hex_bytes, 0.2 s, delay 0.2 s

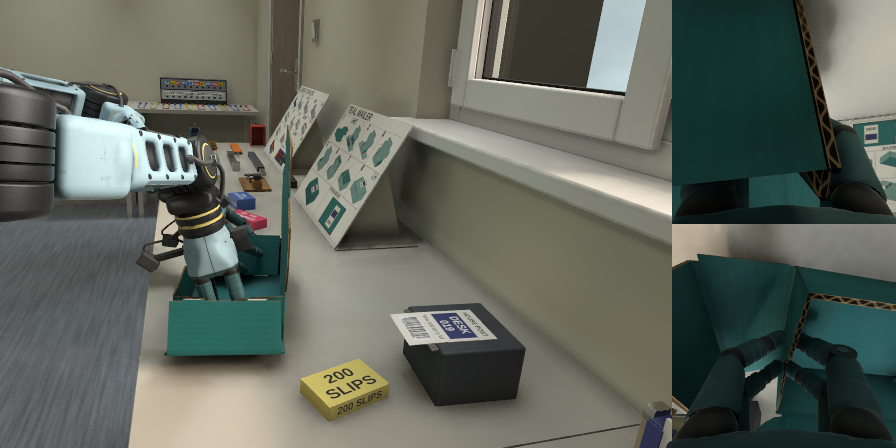R -127 358 650, 25 97 5, -26 2 97, 0, tips 19 -4 128, 19 9 129, -19 5 126, -19 -8 127. L -137 351 872, 69 71 16, -12 -10 99, 22, tips 18 15 131, 19 -24 131, -19 -13 132, -19 17 132. Base. Camera 397, 2 31 95, 100 -6 0

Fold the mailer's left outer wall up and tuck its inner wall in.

800800800800800800FFF800800800800800800800800800800800800800800800800800800FFF80072679E80093777480090C74C8006C1759800800800
